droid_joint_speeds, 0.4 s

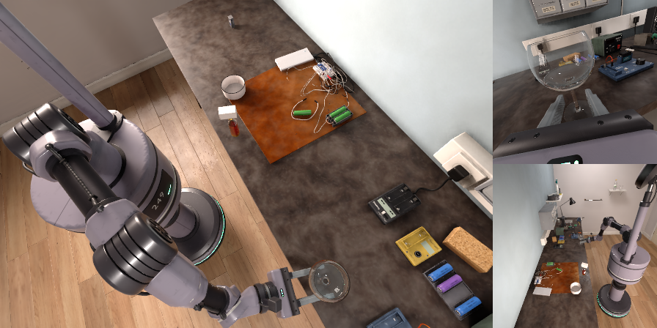R joints 26 82 78 96 71 -1, 678 -87 797, 81 48 -34, 51 -86 0, 49. Torso joints 161. Camera 573 -127 1586, -23 37 -90, 95 30 -12

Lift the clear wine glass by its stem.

[-0.08, 0.04, -0.12, 0.08, -0.09, 0.08, 0.71, 0.000]
